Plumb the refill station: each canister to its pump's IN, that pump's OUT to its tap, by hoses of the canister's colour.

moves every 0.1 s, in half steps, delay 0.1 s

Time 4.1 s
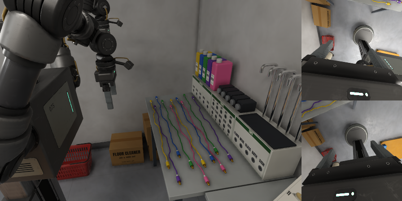C528 R458580408500600500508500400110e454495343 L439553490500600500508500400110e376493506

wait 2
L501502507499498497500
L503506519500496496500
L503512532499494493500
L502518545498490490500e476524529
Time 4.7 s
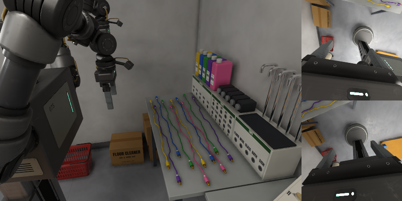C528 R458580408500600500508500400110e454495343 L439554492502600500510500400110e375494508

L503524556495488487500e469532534
L506532564496486485500e468542543
L507542571495484482500e468552551
L509552577495482482500e467562558
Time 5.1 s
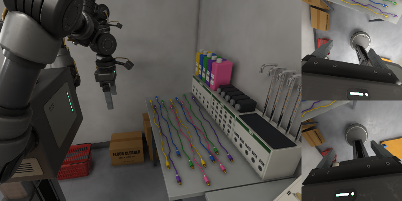C528 R458580408500600500508500400110e454495343 L440560504512599497518495402110e370501515

L510564579495482482500e469572563
L513576578495482482500e474580563
L519588574493482481500e479590565
L525600566492482483500e488598565
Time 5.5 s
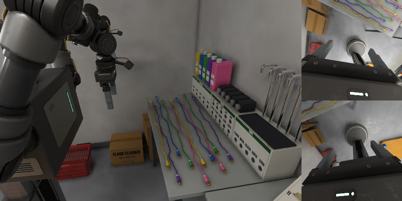C528 R458580408500600500508500400110e454495343 L443574520525597494530487405110e364515528

L532610552493484486500
L540618538495486487500
L549624522495490487500e525612557
L557624504497494488500e538612552
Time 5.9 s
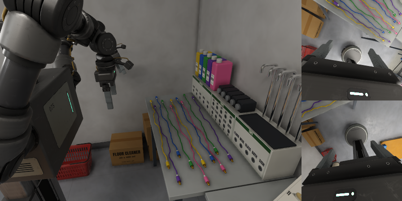C528 R458580408500600500508500400110e454495343 L450597530535593492538478410110e364536541

L563622487499496488500e555610544
L570614470502500490500e566602538
L572604456504504491500e579592529
L574594443507506490500e586582523
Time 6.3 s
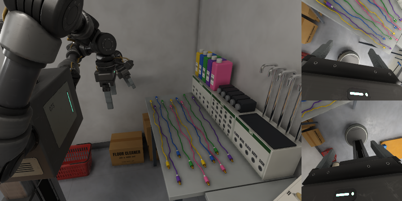C528 R458580408500600500508500400110e454495343 L463621527542590491537474411110e374558550

L575582435509508489500e593570513
L572568432511510490500e599558505
Re502500501 L565558428511512490500e599546499
L562544431515512487500e595534494
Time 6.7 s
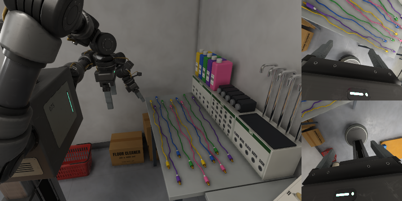C528 R458580408500600500508500400110e454495343 L478637514547588494530478407110e393573553

L557530436517514486500e593520487
L549524441516514488500e586512484
L542516446516512488500e581502481
L537510453516512488500e574494483
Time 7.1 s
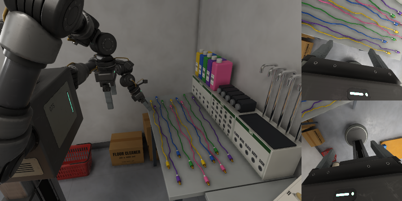C528 R458580408500600500508500400110e454495343 L489644502554584499519486403110e412578551

L531504461516510488500e566492479
L526500468514510489500e552492482
L520498474511508490500e541490486
L515498481510506493500e537492486
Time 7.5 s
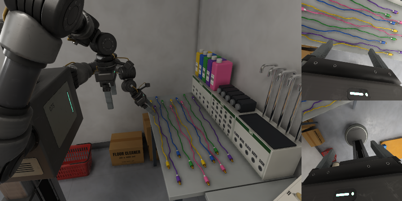C528 R458580408500600500508500400110e454495343 L495645494561579503511496401110e426577547

L510498487507504494500e525494489
L506498492
L502498496503502499500
hold
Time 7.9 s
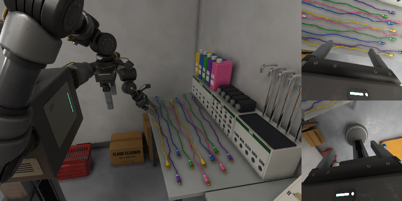C528 R458580408500600500508500400110e454495343 L497645492564577505509500400110e431576545

L500500500
hold
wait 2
R499502502502500501500
R499504508504502502500
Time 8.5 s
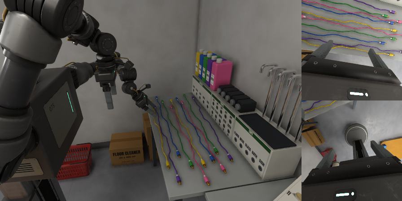C528 R458580408500600500508500400110e454495343 L497645492564577505508500400110e432576545

R497508516509504504500
R495514526514504504500
R492516533518506508500
R489516543524510511500
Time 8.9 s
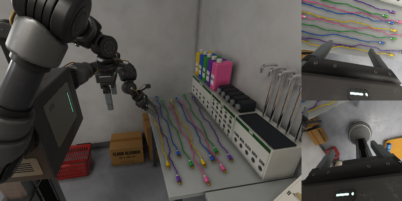C528 R457583412498600507506507400110e458497342 L497645492564577505508500400110e432576545

R487514553528512515500
R482512560534516517500
R476506568539520524500e557552480
R472496571543524530500
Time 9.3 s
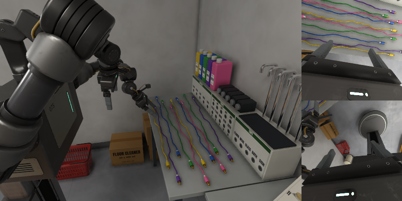C528 R454585423488595528494528404110e468505340 L497645492564577505508500400110e432576545

R473484575546530538500
R472470577548534545500
R477452575550540555500
R485436568552544565500
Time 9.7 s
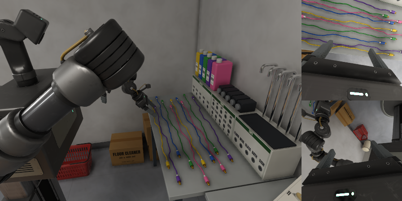C528 R448581439474575560463550422110e480519336 L497644492564577505508500400110e432576545

R500422559552546574500
R517408545552548585500
R541402527550550593500
R567400508550550604500e533636465
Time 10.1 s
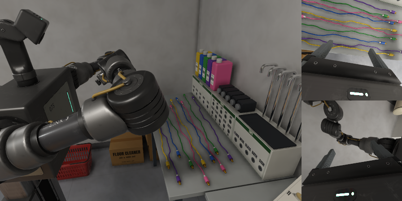C528 R449565450470532590417538459110e492542330 L497645492564577505508500400110e432576545

R591406488549548610500e524638462
R617420465551546615500e515644463
R638442441551544620500
R655472418554542625500
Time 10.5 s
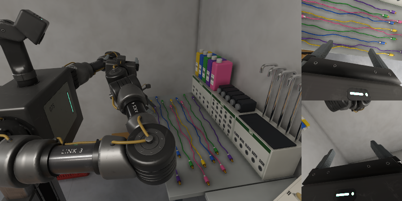C528 R469547447498485599405471493110e498569322 L497645492564577505508500400110e432576545

R661504399554542625500
R662538384556540624500
R654570372559540623500
R638602365559540617500
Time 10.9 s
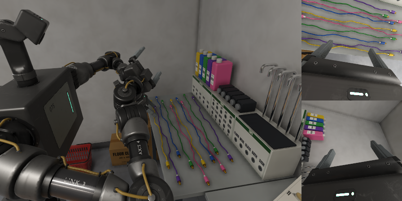C528 R502550426547469583460409489110e494597313 L497645492564577505508500400110e432576545

R616628359559542612500
R593648356556544609500
R572662350554548603500
R550666345551552595500e426586460
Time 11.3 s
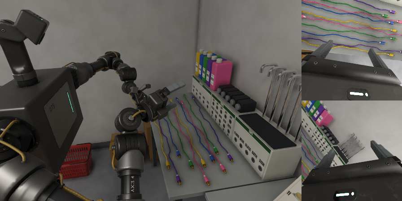C528 R524577397584495555525415454110e482620304 L497645492564577505508500400110e432576545

R526674345548554589500e420576458
R504668350544556583500e424558450
R482652365537554574500e432542452
R466636381532550565500e440530453
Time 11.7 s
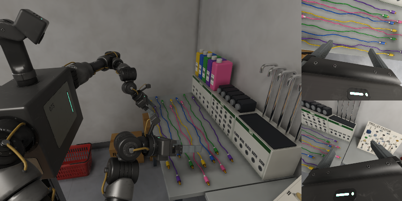C528 R527611367589536527541459419110e466636295 L497644492564577505508500400110e432576545

R453620400527546556500
R448602415524542550500
R448584431521536542500
R454566446516530533500
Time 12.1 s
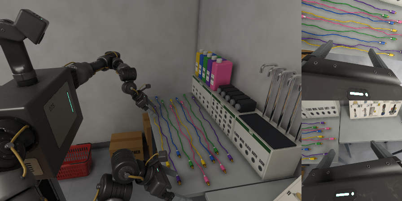C528 R518635348575565511523490403110e454642287 L497645492564577505508500400110e432576545

R462550459510524526500
R472534470507518519500
R483520484504510511500
R492506494500504504500
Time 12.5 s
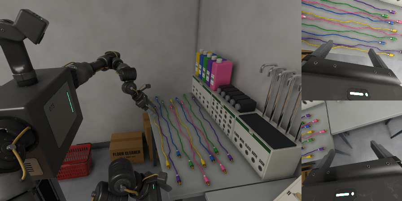C528 R510644340565576506509500400110e447644283 L497644492564577505508500400110e432576545

hold
R500500500
hold
hold
R500496500 L500496500
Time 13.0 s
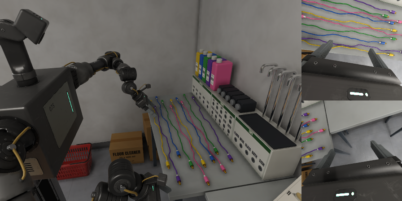C528 R510644340564576505508500400110e447644283 L497645492564577505508500400110e432576545

R500488500e503486499 L500488500e499488502
R500474500e503472499 L500474500e497474501
R500460500e503460499 L500460500e500460500
R498448499e506454501 L498448499e500452500
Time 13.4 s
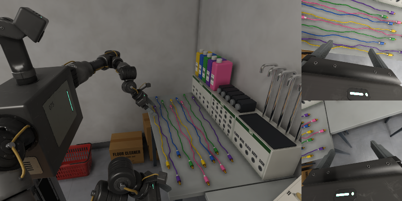C528 R510642340564576505508500400110e447641282 L498642492564577505508500400110e431573545

R500448500e506452501 L498448499e500452500
R500450500e504454502 L500450500e500454500
R500456500e501456503 L500456500e500456500
R500456500e500456500 L500458500e500456500
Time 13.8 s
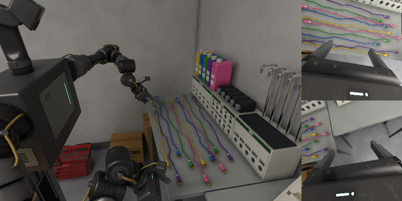C528 R510632340564576505508500400110e448632283 L497631492564577505508500400110e432563545

R500458500e500456500 L500458500e500456500
R498460499e498458499 L500458500e500458500
R498460499e497458501 L500458500e500458500
R500458500e497458501 L501458498e500458500
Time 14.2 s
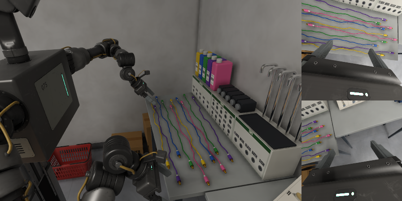C528 R510623340564576505508500400110e448623283 L497623492564577505508500400110e432554545

R500456500e502456501 L500456500e500456500
R500456500e502456501 L500456500e500456500
R500462500e498460499 L498462499e497460501
R500474500e491466500 L500474500e497468501
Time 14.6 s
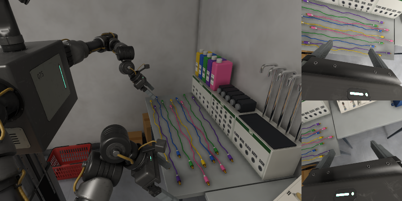C528 R510614340564576505508500400110e448614283 L498614492564577505508500400110e432545545

R500488500e492480499 L500488500
hold
hold
hold
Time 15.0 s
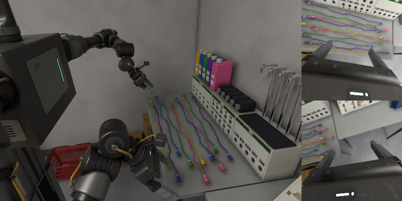C528 R510611340564576505508500400110e447610282 L497611492564577505508500400110e432541545

hold
hold
B500500502
B500500510
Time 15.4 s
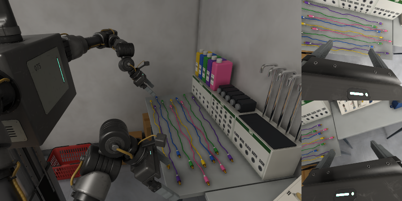C528 R510611340564576505508500400110e447610282 L498610492564577505508500400110e432541545

B500500521
L498500504 B500500532
B500500542
R498498504 B500500551
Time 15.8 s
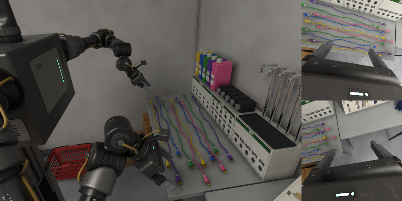C528 R513611347564576509514500401110e453610286 L492610498564577509514500401110e423541547

L497500501 B500500558
R499500502 B500500566
B500500571
L497498501 B500500575
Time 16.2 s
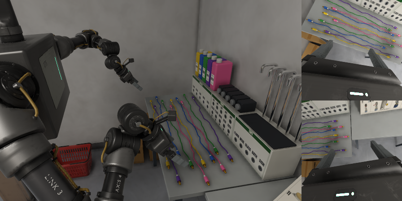C528 R518611371561576520531500405110e470610301 L472611516561577520530500405110e395541552

R499498502 B500500578
B500500580
B500500580
L500500500 B500500578
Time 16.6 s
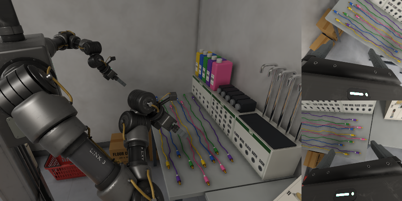C528 R520610404555576533552500414110e489610324 L440610534555577533552500414110e358541552

B500500574
B500500568
B500500563
R501500498 B500500555
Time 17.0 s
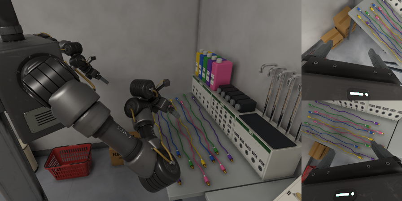C528 R513610434546576545570500428110e502610350 L407611544546577545569500428110e322541542

B500500547
L503500499 B500500536
R502500496 B500500527
B500500516
